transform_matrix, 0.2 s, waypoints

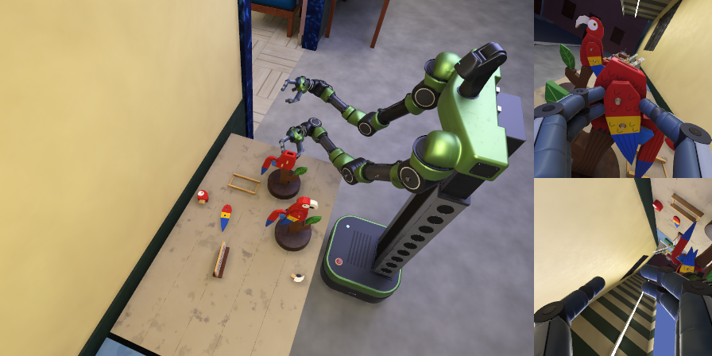R 709 -266 280, 44 90 1, -64 32 -70, 44, tips 0 -31 146, 12 29 146, -12 30 147. L 581 63 228, -5 100 -2, 93 5 36, 40, tips 0 28 145, 12 -30 146, -12 -29 146. Base. Camera 367 994 1366, 19 -55 -82, -93 -35 2
right matrix: 0.636 -0.636 0.437 0.709 -0.297 0.320 0.899 -0.266 -0.712 -0.702 0.015 0.280; gripper: 0.044; thumb: 0.000 -0.031 0.146; index: 0.012 0.029 0.146; middle: -0.012 0.030 0.147
left matrix: -0.359 0.932 -0.047 0.581 -0.001 0.050 0.999 0.063 0.933 0.359 -0.017 0.228; gripper: 0.040; thumb: 0.000 0.028 0.145; index: 0.012 -0.030 0.146; middle: -0.012 -0.029 0.146
base: 0.000 0.000 0.000

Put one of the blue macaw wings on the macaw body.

right matrix: 0.633 -0.643 0.430 0.709 -0.286 0.322 0.903 -0.267 -0.719 -0.695 0.020 0.280; thumb: 0.000 -0.032 0.146; index: 0.012 0.030 0.146
left matrix: -0.361 0.931 -0.048 0.581 -0.002 0.051 0.999 0.067 0.933 0.360 -0.017 0.228; gripper: 0.026; thumb: 0.000 0.023 0.144; index: 0.012 -0.025 0.146; middle: -0.012 -0.025 0.146
base: 0.000 0.000 -0.001
